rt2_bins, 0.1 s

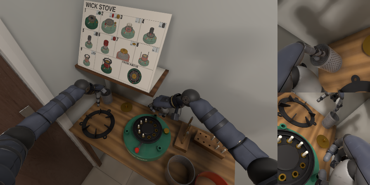R 548 -7 185, 4 9 -100, 37 92 10, 8, tips 17 30 107, 18 64 108, 7 43 74, -9 40 66, -21 39 59. L 644 347 132, 0 0 -100, -100 4 0, 94, tips 15 8 124, 24 -102 126, 6 -102 126, -10 -40 66, -22 -39 60. Base. Camera 129 15 770, 68 12 -72, 18 -98 0

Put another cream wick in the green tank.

0 128 110 130 128 127 119 235 128 128 128 128 128 128 128 128 128 128 128 128 128 128 128 128 128 128 128 128 128 5 128 128 128 128 128 128 128 128 128 128 128 128 128 128 128 128 128 128
